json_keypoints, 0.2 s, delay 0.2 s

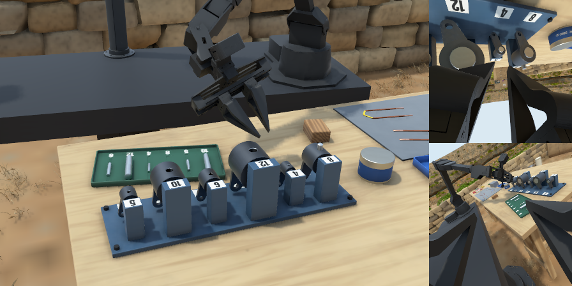R 262 -272 197, 36 93 -8, 91 -37 -20, 66. L 510 202 105, 70 41 -59, -25 91 33, 18. Camera 1215 -41 480, -86 20 -48, 22 97 1
{"right": {"points": [219.4, -383.9, 206.4, 223.0, -256.5, 205.2, 301.2, -287.9, 188.3]}, "left": {"points": [426.1, 153.8, 175.3, 505.4, 219.7, 111.1, 514.8, 185.3, 98.6]}}

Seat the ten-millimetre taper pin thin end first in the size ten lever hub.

{"right": {"points": [219.4, -384.0, 206.1, 223.0, -256.6, 205.1, 301.2, -288.0, 188.0]}, "left": {"points": [468.5, 127.8, 187.0, 489.6, 179.8, 79.3, 493.7, 143.7, 69.2]}}
